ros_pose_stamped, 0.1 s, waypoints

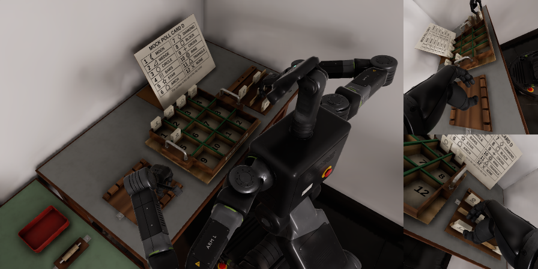R 371 -332 87, 1 0 -100, 98 20 1, 28, tips 15 25 125, 24 68 126, 6 68 125, -10 40 66, -21 39 59. L 254 347 165, 1 0 -100, -54 84 0, 30, tips 15 -25 124, 24 -70 125, 7 -69 125, -10 -41 66, -22 -39 60. Base. Camera -261 634 1150, 48 -42 -77, -66 -75 1
right_pose: {position: {x: 0.3712, y: -0.3320, z: 0.0868}, orientation: {x: 0.632, y: 0.775, z: 0.002, w: 0.003}}
right_gripper: {position: 0.0280}
right_thumb: {thumb_x: 0.0151, thumb_y: 0.0253, thumb_z: 0.1248}
right_index: {index_x: 0.0238, index_y: 0.0683, index_z: 0.1257}
right_middle: {middle_x: 0.0062, middle_y: 0.0683, middle_z: 0.1252}
right_ring: {ring_x: -0.0096, ring_y: 0.0404, ring_z: 0.0656}
right_little: {little_x: -0.0211, little_y: 0.0390, little_z: 0.0594}
left_pose: {position: {x: 0.2545, y: 0.3469, z: 0.1653}, orientation: {x: -0.282, y: 0.959, z: -0.001, w: 0.003}}
left_gripper: {position: 0.0298}
left_thumb: {thumb_x: 0.0148, thumb_y: -0.0246, thumb_z: 0.1242}
left_index: {index_x: 0.0238, index_y: -0.0696, index_z: 0.1251}
left_middle: {middle_x: 0.0065, middle_y: -0.0693, middle_z: 0.1252}
left_ring: {ring_x: -0.0100, ring_y: -0.0405, ring_z: 0.0661}
left_little: {little_x: -0.0216, little_y: -0.0393, little_z: 0.0596}
base: {forward: 0.0000, left: 0.0000, turn_left: 0.000}

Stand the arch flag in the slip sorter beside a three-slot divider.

right_pose: {position: {x: 0.3715, y: -0.3320, z: 0.0870}, orientation: {x: 0.632, y: 0.775, z: 0.008, w: 0.005}}
right_gripper: {position: 0.0278}
right_thumb: {thumb_x: 0.0153, thumb_y: 0.0251, thumb_z: 0.1248}
right_index: {index_x: 0.0238, index_y: 0.0683, index_z: 0.1256}
right_middle: {middle_x: 0.0062, middle_y: 0.0678, middle_z: 0.1251}
right_ring: {ring_x: -0.0097, ring_y: 0.0404, ring_z: 0.0639}
right_little: {little_x: -0.0209, little_y: 0.0389, little_z: 0.0595}
left_pose: {position: {x: 0.2543, y: 0.3467, z: 0.1654}, orientation: {x: -0.282, y: 0.959, z: -0.001, w: 0.003}}
left_gripper: {position: 0.0302}
left_thumb: {thumb_x: 0.0149, thumb_y: -0.0238, thumb_z: 0.1243}
left_index: {index_x: 0.0238, index_y: -0.0697, index_z: 0.1251}
left_middle: {middle_x: 0.0065, middle_y: -0.0694, middle_z: 0.1251}
left_ring: {ring_x: -0.0101, ring_y: -0.0400, ring_z: 0.0654}
left_little: {little_x: -0.0214, little_y: -0.0394, little_z: 0.0597}
base: {forward: -0.0001, left: -0.0002, turn_left: 0.000}
